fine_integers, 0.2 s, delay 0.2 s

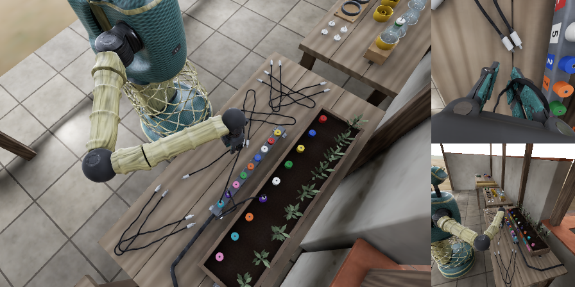R 681 -224 53, 0 0 -100, 91 -41 0, 26. Camera 931 -605 1100, -28 30 -91, 81 59 -5
68098,-22446,5283,-26300,-17091,-3,2615

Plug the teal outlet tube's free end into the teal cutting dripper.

67044,-24923,11554,-26298,-17100,8,2614
